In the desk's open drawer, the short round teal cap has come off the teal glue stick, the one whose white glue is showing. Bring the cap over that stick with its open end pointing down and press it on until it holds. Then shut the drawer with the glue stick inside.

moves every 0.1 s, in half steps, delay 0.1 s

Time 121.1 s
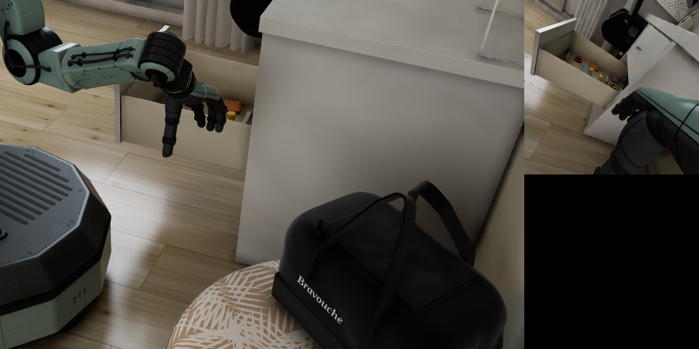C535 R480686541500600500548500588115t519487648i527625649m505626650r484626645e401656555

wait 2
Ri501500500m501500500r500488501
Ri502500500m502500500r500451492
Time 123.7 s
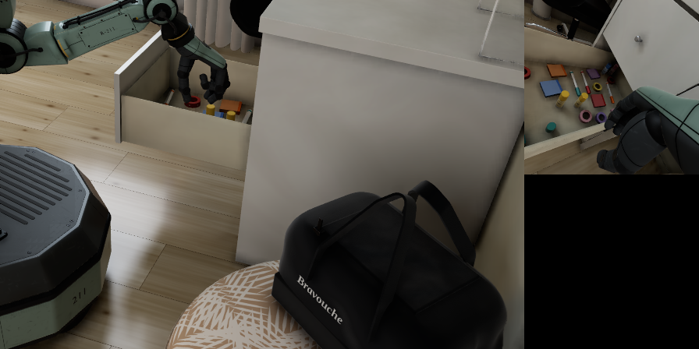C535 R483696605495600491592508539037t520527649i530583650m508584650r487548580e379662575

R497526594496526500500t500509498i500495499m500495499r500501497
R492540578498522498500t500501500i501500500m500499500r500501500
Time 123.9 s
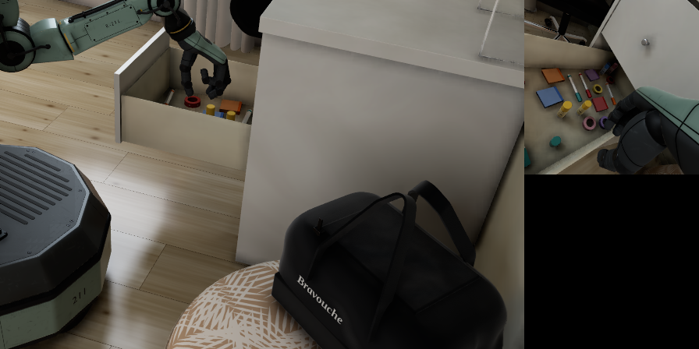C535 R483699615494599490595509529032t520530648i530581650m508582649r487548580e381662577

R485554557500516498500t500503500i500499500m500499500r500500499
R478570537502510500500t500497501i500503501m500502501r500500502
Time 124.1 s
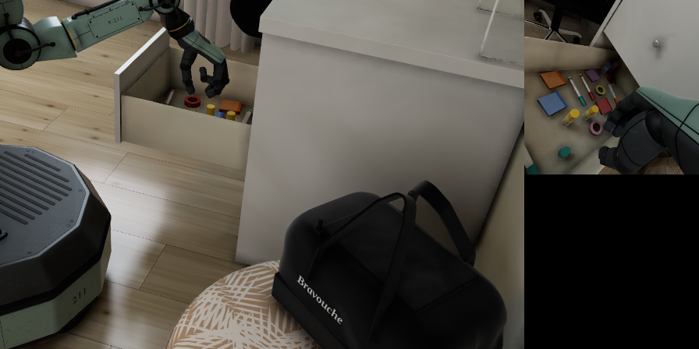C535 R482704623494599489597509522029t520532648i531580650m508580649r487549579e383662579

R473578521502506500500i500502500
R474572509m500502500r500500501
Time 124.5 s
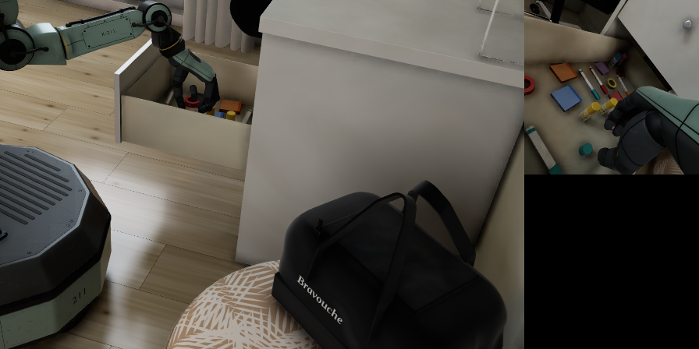C535 R476719628493599490598509518032t520531649i531582650m508582650r487549580e379662579

R490526499
R496510500
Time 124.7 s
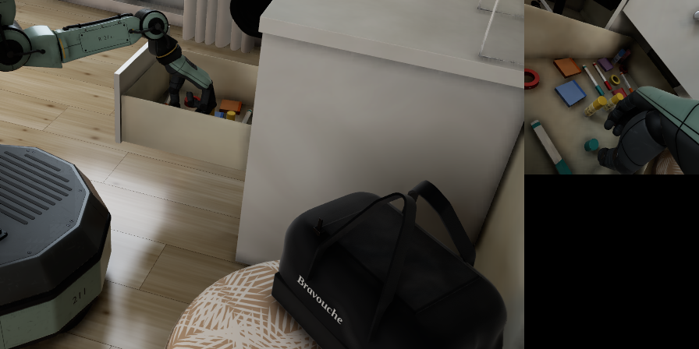C535 R475723627493599490598509518033t520530649i531582650m508582650r487549580e377662578

hold
hold
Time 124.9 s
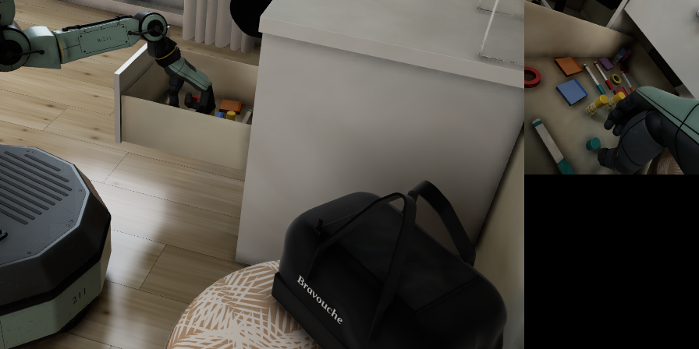C535 R474724627493599490598509518033t520530649i531582650m508582650r487549580e377662577

R502508500
R502518500
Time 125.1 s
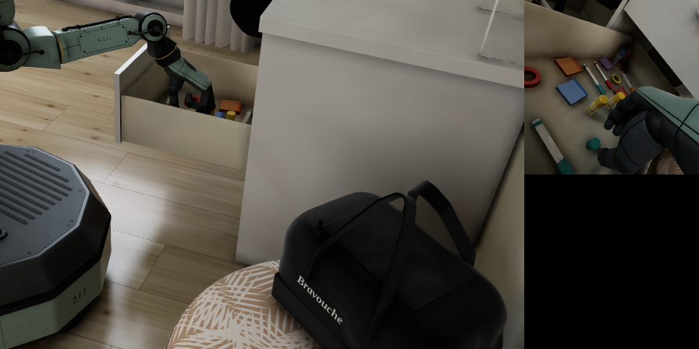C535 R474724627493599490598509518033t520530649i531582650m508582650r487549580e377662577

R504530500
R504538498
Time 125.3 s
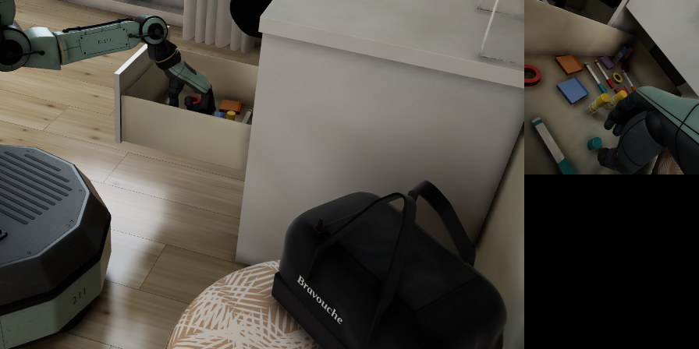C535 R475727627493599490598509518033t520530649i531582650m508582650r487549580e377662578

R502540498
R502538500
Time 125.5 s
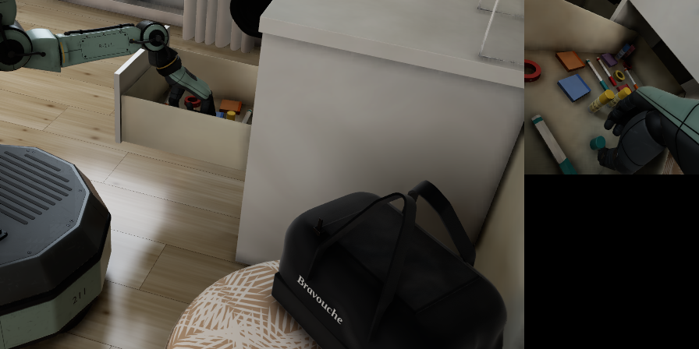C535 R475732627493599490598509518033t520530649i531582650m508582650r487549580e378662578

R502534500
R500528500
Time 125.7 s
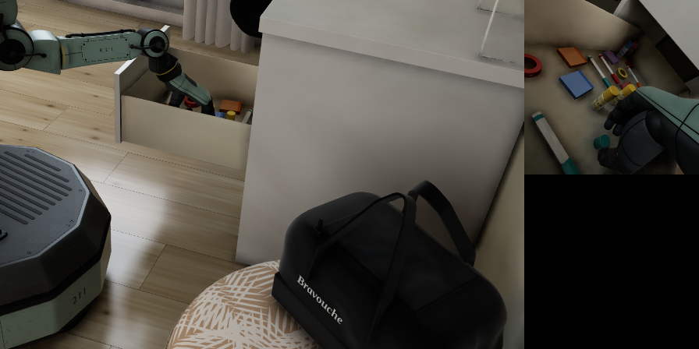C535 R475736627493599490598509518033t520530649i531582650m508582650r487549580e378662578

R498520500
R498512500
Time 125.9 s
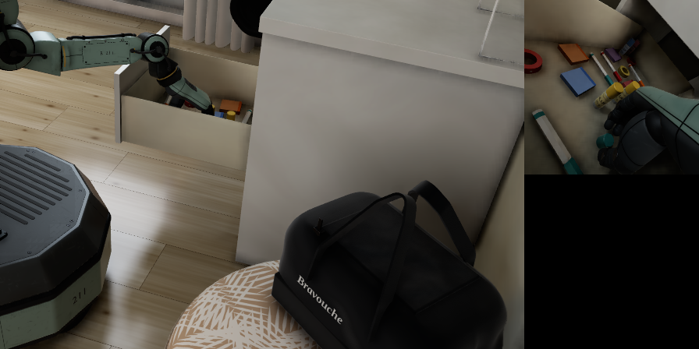C535 R475738627493599490598509518033t520530649i531582650m508582650r487549580e379662579

hold
hold
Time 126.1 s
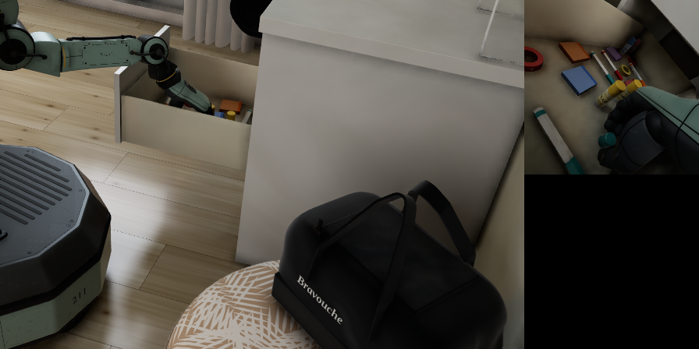C535 R475739627493599490598509518033t520530649i531582650m508582650r487549580e379662579

R500500500
hold
Rt500502500i500499500m500499500
Rt500505500i500496500m500495500
Rt500505500i500493500m500492500
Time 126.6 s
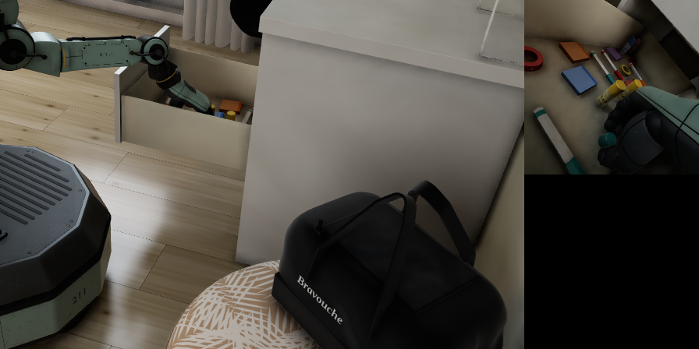C535 R475740627493599490598509518031t520531649i531582650m508582650r487549580e379662579

Rt500505500i500491500m500495500
Rt500504500i500496500m500495500
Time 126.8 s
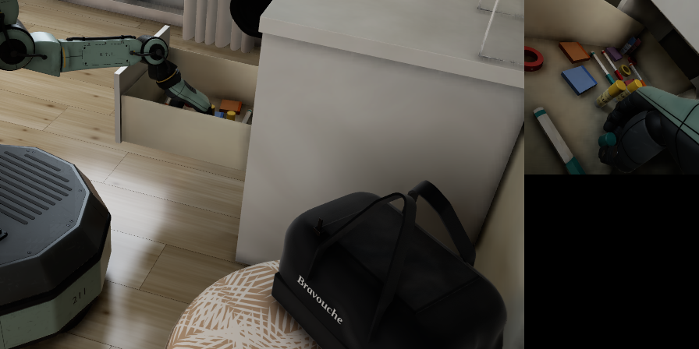C535 R475740627493599490598509518022t520535649i531577650m508576650r487549580e379662579

Rt500504500i500496500m500496500
Rt499500500i499500500m501500500
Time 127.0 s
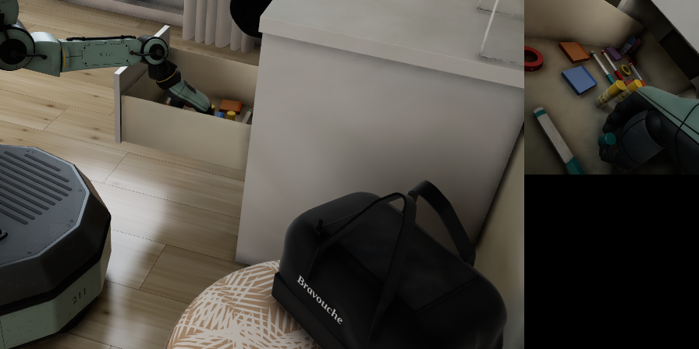C535 R475739627493599490598509518018t520537649i531574650m508574650r487549580e379662579

Rt500504499i500498500m500499499r500500499
Rt501509497i499496499m500497498r500500496
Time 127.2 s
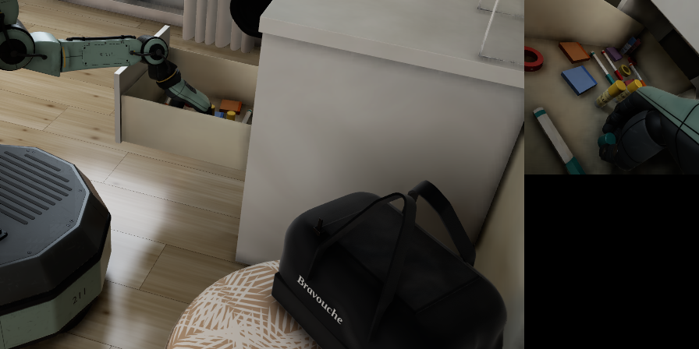C535 R475739627493599490598509518018t520537649i530573650m508575650r487549580e379662579

hold
Rr500500496
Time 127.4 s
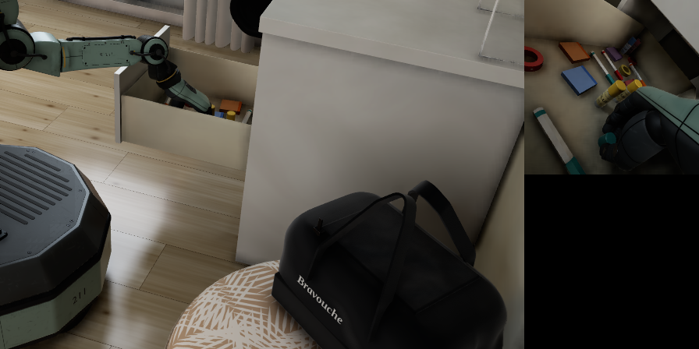C535 R475739627493599490598509518015t520539648i530573650m508574649r487549577e379662579

Rt500507498i500495498m500495498r500500497
Rr500500497
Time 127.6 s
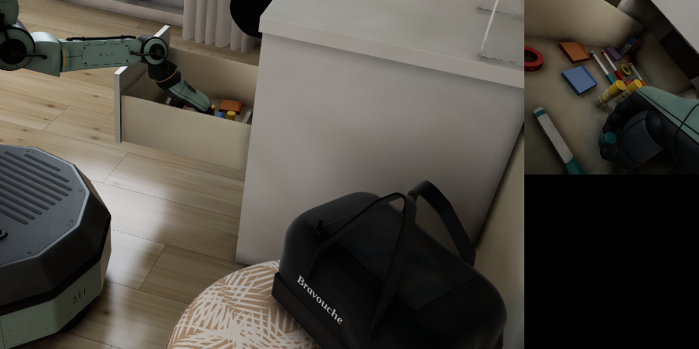C535 R475739627493599490598509518015t520539648i530573650m508574649r487549576e379662579

R500496500r500500497
R500488500t501508498i499496499r500501497
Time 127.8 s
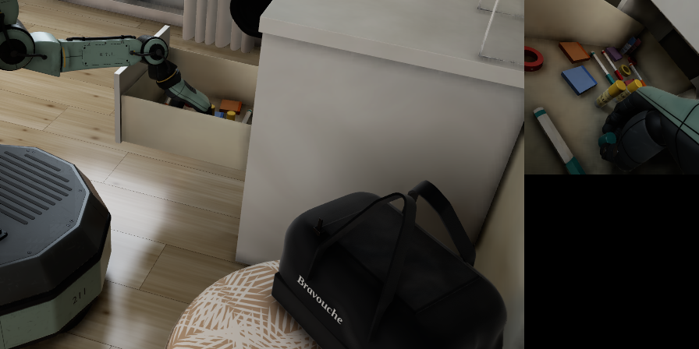C535 R475740627493599490598509518014t520539648i531572649m508574649r487549574e379662579

R502478500500498500500
R502468498500494500500m499496499r500501497
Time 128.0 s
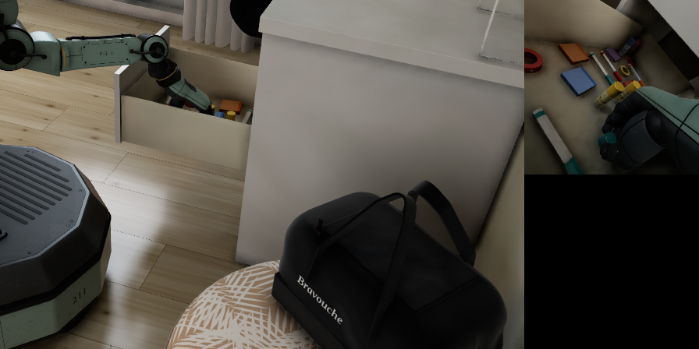C535 R475738627493599490598509518014t520539648i531572649m508574649r487549571e379662579

R504452496500488500500
R504440494500484498500
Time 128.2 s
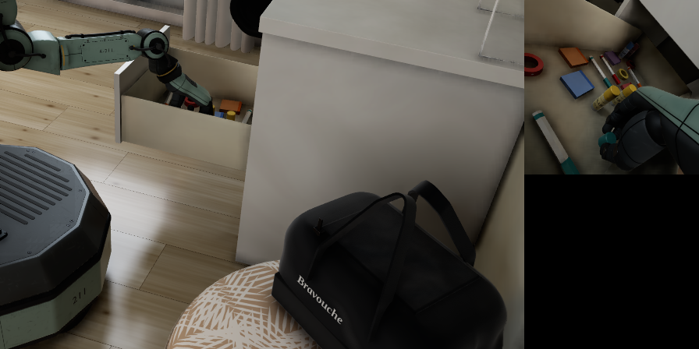C535 R476735627493599490598509520014t520539648i531572650m508574649r487550570e378662578

R502438496502478498500r499501498
R496446500502472498500t501510497i499494498m500495498
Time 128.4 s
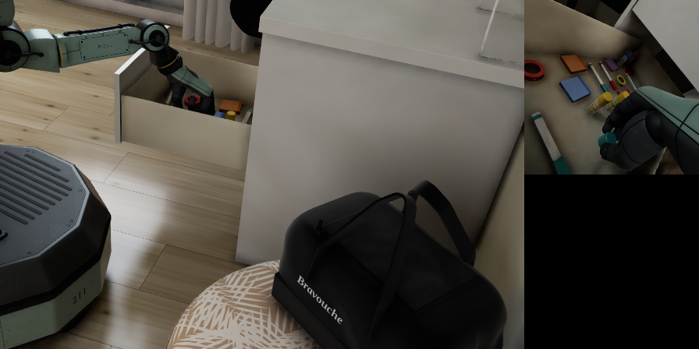C535 R476728627495599489596508526014t520539648i531572650m508573649r487550569e377662577

R486460503500470498500t501511497m500494498r500501499
R478474507500468498500t501512497i499493498
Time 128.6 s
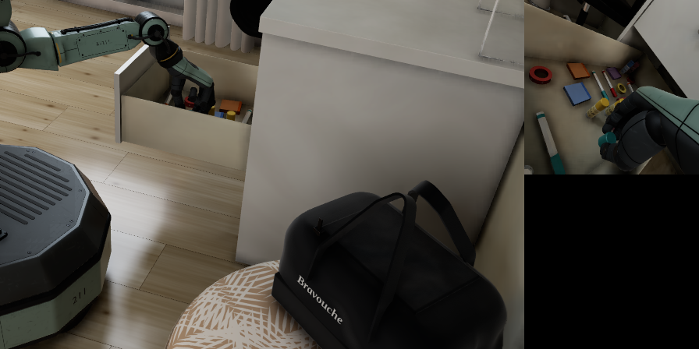C535 R475721627498599490592506539014t520540648i531572650m508573649r486551567e376663576

R469484510502468498500
R465492514502468500500
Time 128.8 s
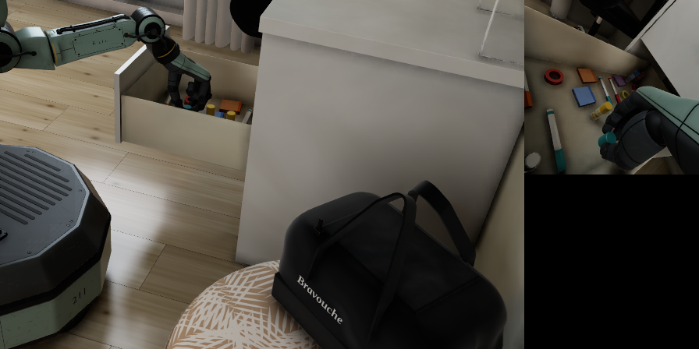C535 R473718628500599490587505550013t520540648i531572650m508573649r486551567e373663575

R463494516502468500500
R463496516502468498500
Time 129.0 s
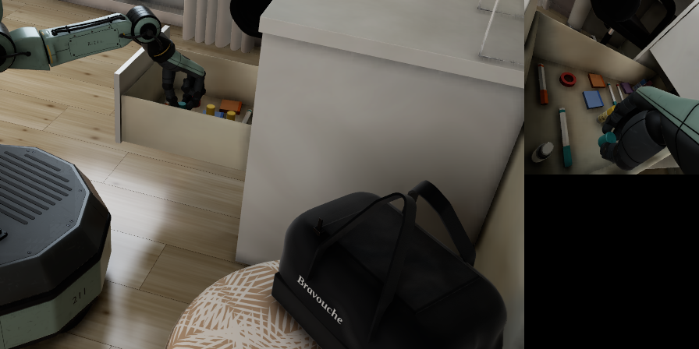C535 R470718629501600490582505558013t520540648i531572650m508573650r486551567e371663574

R469496514502472498500
R475496511502478500500
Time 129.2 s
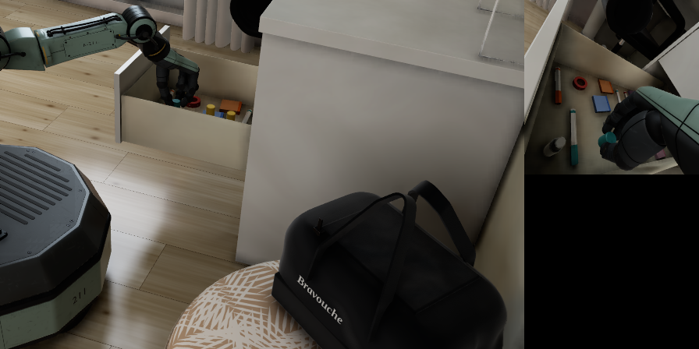C535 R465717631504600491572503569013t520540648i531572650m508573650r486551567e369663572

R482498507502484500500
R488500503502490500500t501507498i499495498m500496498
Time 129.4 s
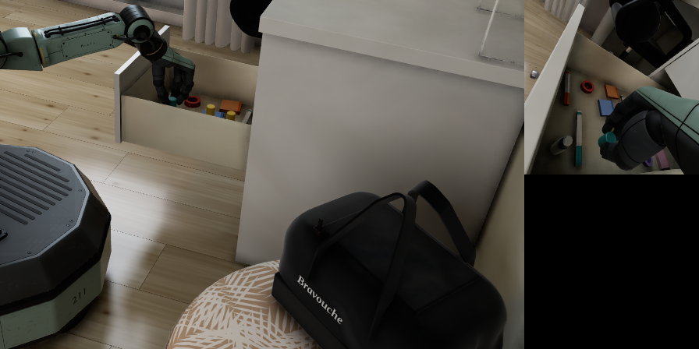C535 R463717632504600492568503574013t520540648i531572650m508573650r486551567e367663572

hold
R500500502
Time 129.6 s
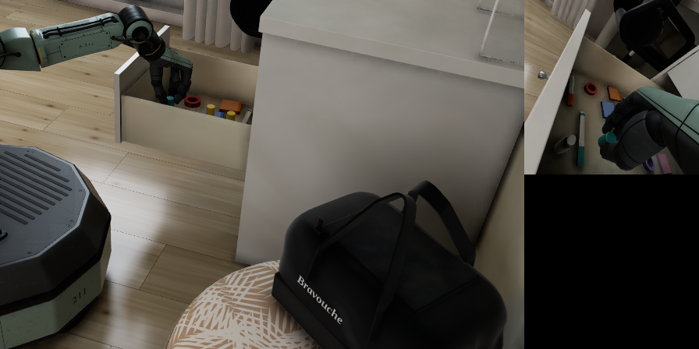C535 R461717633505600493564502577014t520539648i531572650m508573649r486551567e366663571

Ri499496499
hold
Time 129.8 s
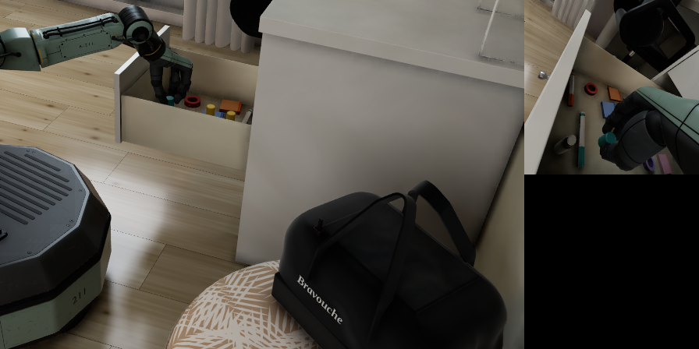C535 R461717633505600493564502577014t520539648i531572649m508573649r486551567e366663571

R498500500
R494500502
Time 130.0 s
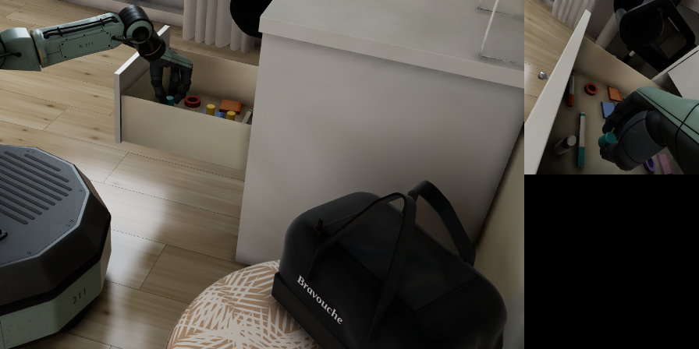C535 R461717633505600493564502577014t520539648i531572650m508573649r486551567e367663571

R486500503502502502500
R474500505502504502500
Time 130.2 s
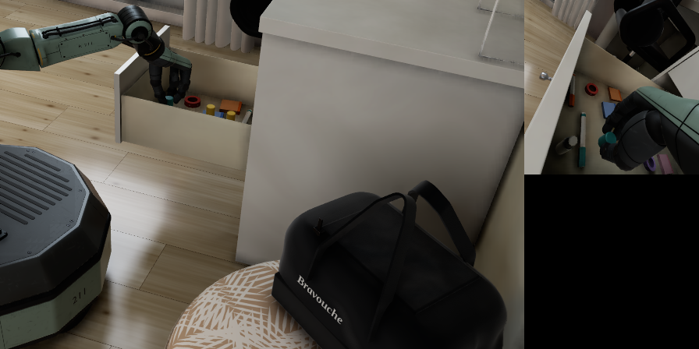C535 R460717633504600493564502577014t520539648i531572650m508573649r486551567e366663571

R464502508502506500500
R457502510504508500500
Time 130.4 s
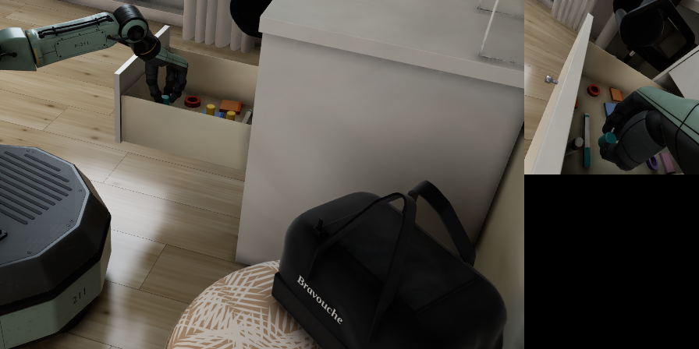C535 R457717634504600494566502575014t520539648i531572650m508573649r486551567e364662570

R457504510504508502500t501508498i499495499
R466506508504506502500t501510497i499494498
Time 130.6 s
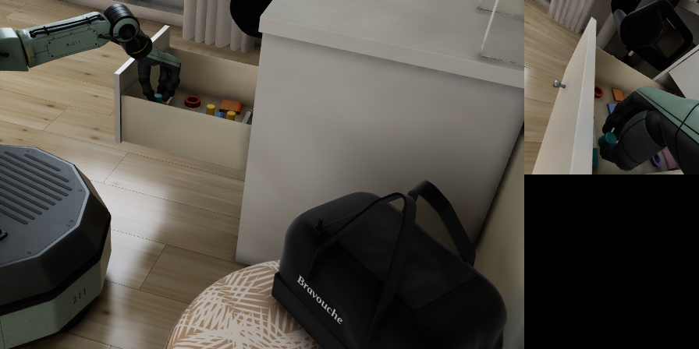C535 R452717635503600495568501573014t520539648i531572650m508573649r486551567e361662568

R476510507502504500500t501511497m500495498
R488510503502502500500t501510497m500496498
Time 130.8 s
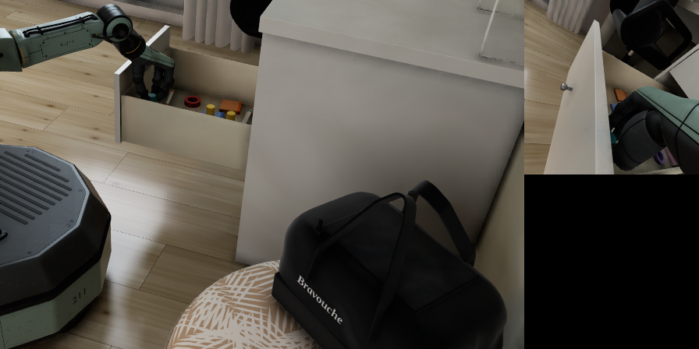C535 R449718636503600496570501572014t520539648i531572650m508573649r486551567e359662566

R496512500t501507499i499496499m500497499
R500514500
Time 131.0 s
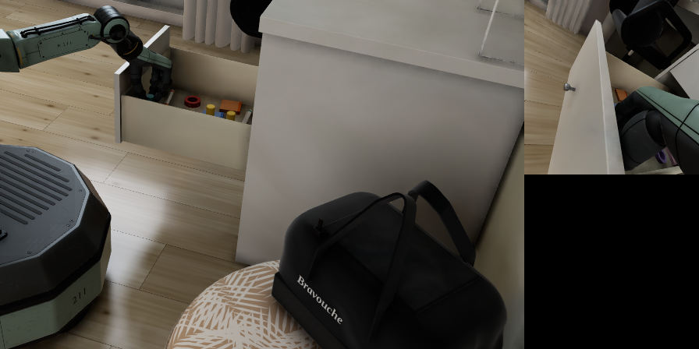C535 R448719636503600497570500571014t520539648i531572650m508573649r486551567e358661565

R500512500t501508498
R500508500
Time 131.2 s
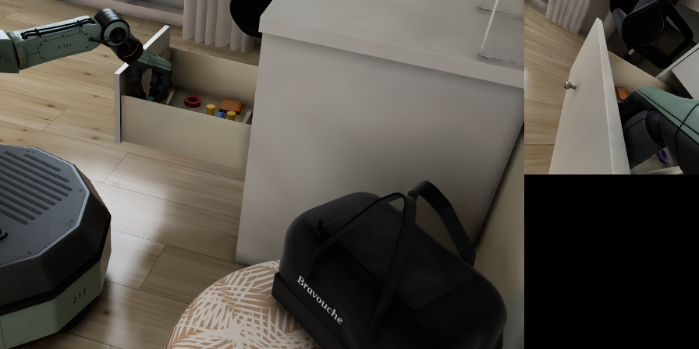C535 R448720636503600497570501571014t520539649i531572650m508573649r486551567e358661565

R500506500
hold
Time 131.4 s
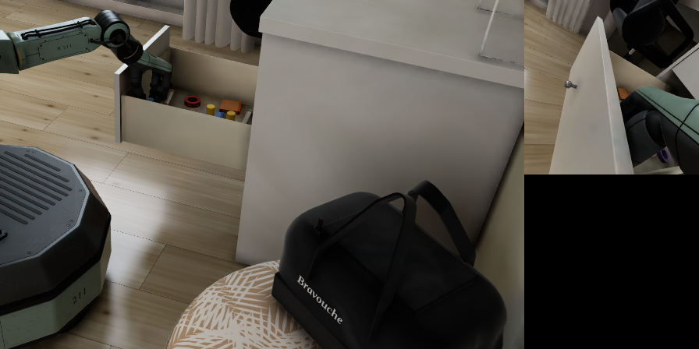C535 R448721636503600497570500571014t520539648i531572650m508573649r486551567e358661565

hold
hold
R500504500t501512496i499492497m500494497r500500501
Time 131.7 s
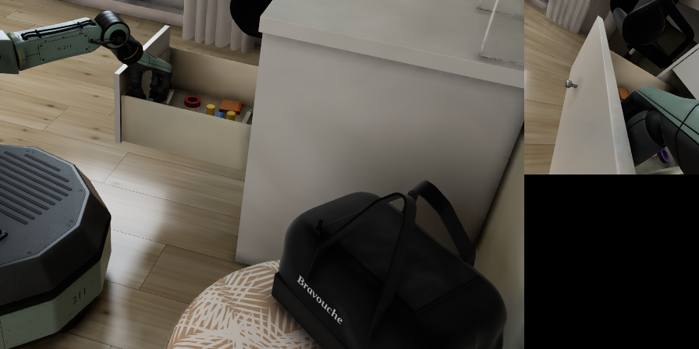C535 R448722636503600497570500571014t520539648i531572650m508573649r486551567e358661565

R500508500t502516495i498490497m500492497
R500512500t502516495
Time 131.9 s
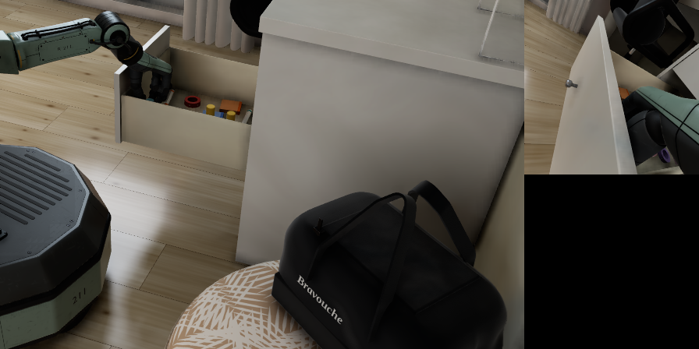C535 R448722636502600497570501571013t520540648i531572650m508573649r486551568e358661565

R500514500t502518495i498490497m499491497
R500514498500500498500r500500499
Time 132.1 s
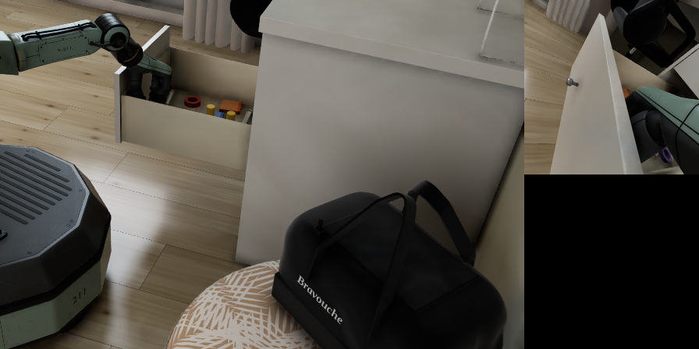C535 R448724636503600497570500571013t520540648i531571650m508573649r486551568e358661565

R500514498
R498514500t502516495m500492497
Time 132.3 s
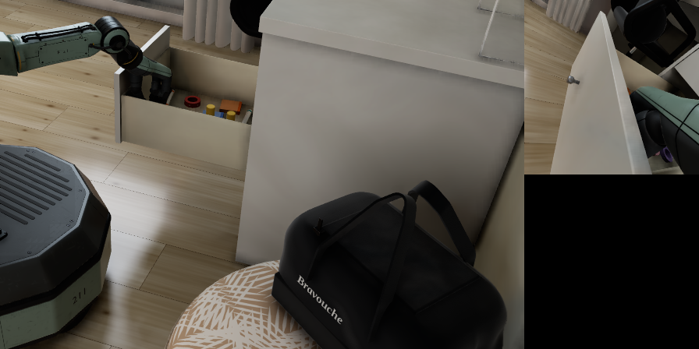C535 R448725636503600497570500571012t520540648i531571650m507572649r486551567e358661565

R496518500
R496522498t502518494i498489496m500492496
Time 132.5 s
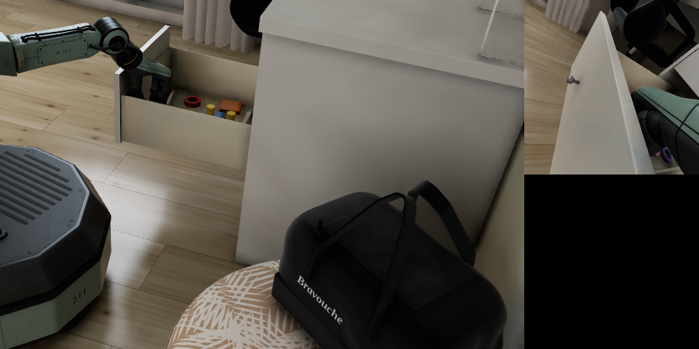C535 R448725636504600497570499571012t520540648i531571650m507572649r486551567e358661565

R496526498t502520493m500491496
R494530496t502521493i498490497
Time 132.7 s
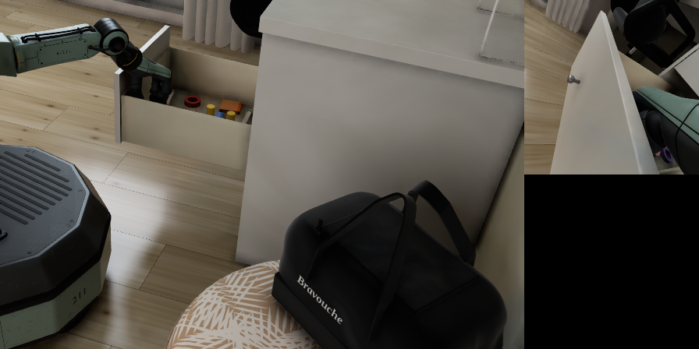C535 R448726636504600498570499571012t520540648i531570649m507571648r486551567e358661564

R492532496t502523492i498490497
R492532496t502524491i498489496m500491496
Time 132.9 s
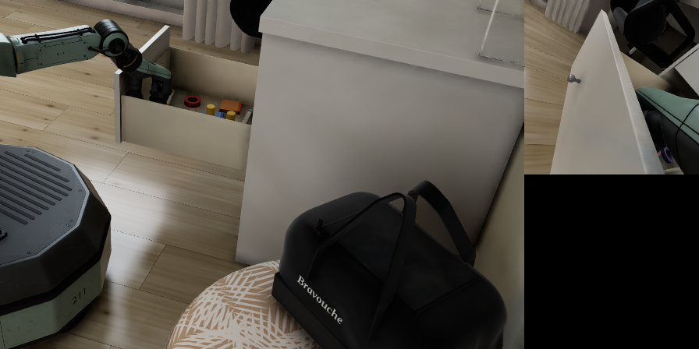C535 R448727636504600498570498571012t520540648i531570649m507571648r486551567e358661564

R492530496
Rm500491497
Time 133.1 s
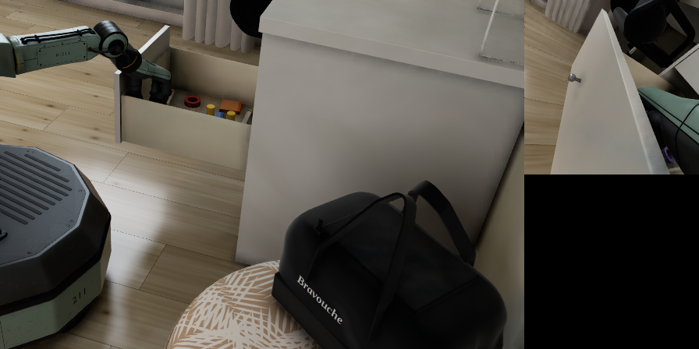C535 R448727636505600498570498571011t520540648i531570649m507571648r486551567e357661564

R492528496498500504500t503527490i497489496m500490497
Rt503529489i497488495m500489496
Ri497487495
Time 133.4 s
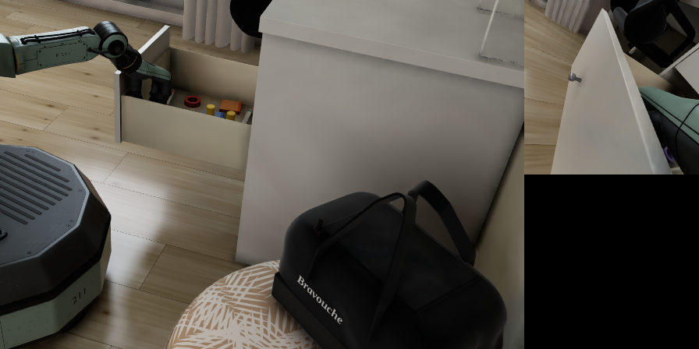C535 R448727636505600498570498571011t519540648i531570649m507571648r486551567e357661564

hold
R494522496
R496516496
R498508498
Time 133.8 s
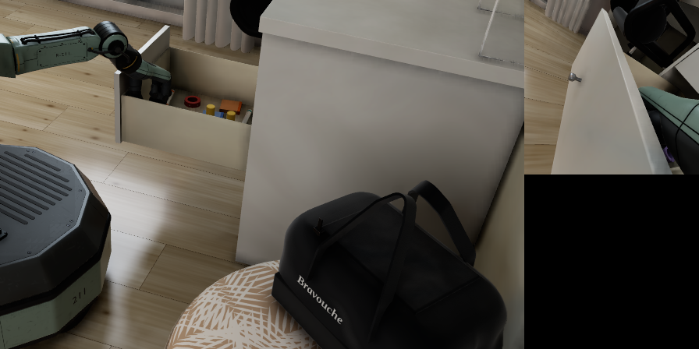C535 R448727636504600498570498571011t519540648i531570649m507571648r486551567e357661564

R498498498
R500486498t503527490
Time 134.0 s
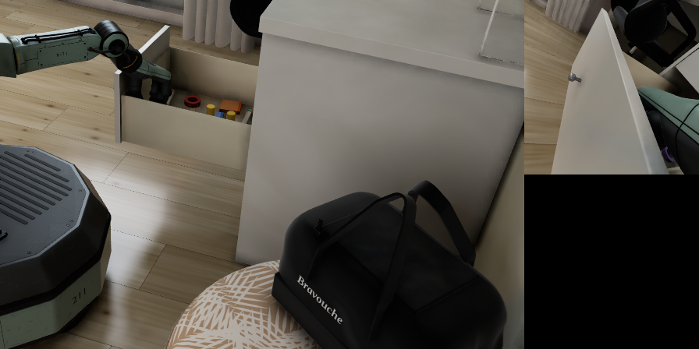C535 R448727636504600497570499571011t519541648i531571649m507571648r486551567e357661564

R500476500
R502472500t502519494i498490497m500491497r500501500
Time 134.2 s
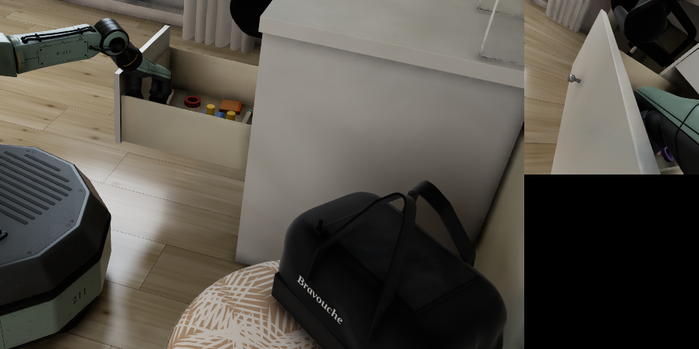C535 R448725636503600497570500571011t520541648i531571649m507572649r486551567e357661564

R502474500t502516495i498492497m500493497
R510480499t502515495m500493497
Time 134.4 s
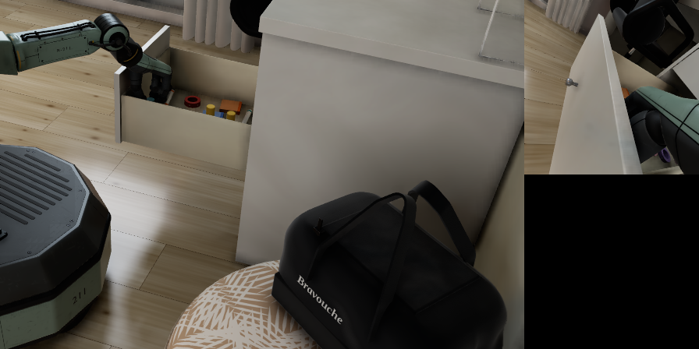C535 R448722636503600497570500571012t520541648i531571650m507572649r486552567e357661564

R518488495t501514495i498492497
R526496493t501514496m500494498
